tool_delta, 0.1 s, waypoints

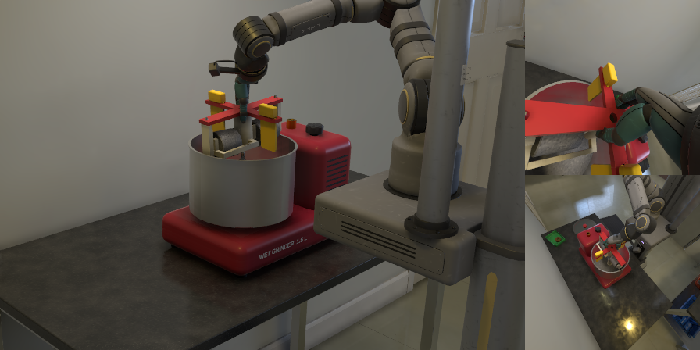R -25 422 1595, 3 100 5, -9 -4 100, 32, tips 15 19 104, 19 64 106, 5 63 104. Base. Camera 731, 1 33 94, 100 -4 0

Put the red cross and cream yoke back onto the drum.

R502499511500500500485t504537483i499474493m500491497 B500501500
